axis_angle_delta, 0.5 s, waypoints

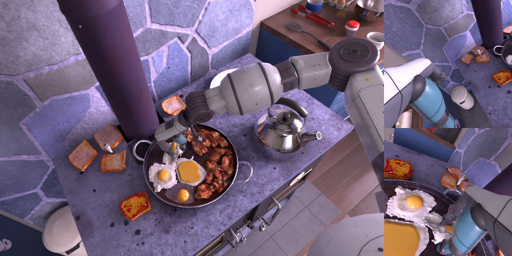R 759 23 30, 1 2 -100, 60 80 3, 25, tips 21 16 153, 34 60 154, 9 63 154. L 514 482 334, 0 0 -100, -100 0 0, 119, tips 21 14 152, 30 -130 154, 6 -130 154. Base. Camera 268 185 839, 52 -28 -80, -56 -82 -7

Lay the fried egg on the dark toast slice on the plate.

right position: 0.0 -0.1 -0.6; rotation: -0.62 0.78 -0.06 0.3; gripper: 0.0; thumb: 0.3 3.9 -0.7; index: -0.4 -1.2 -0.4; middle: -0.1 -1.2 -0.6
left position: 0.0 0.0 0.0; rotation: 0.30 0.94 -0.16 0.1
base: 0.0 0.0 0.0
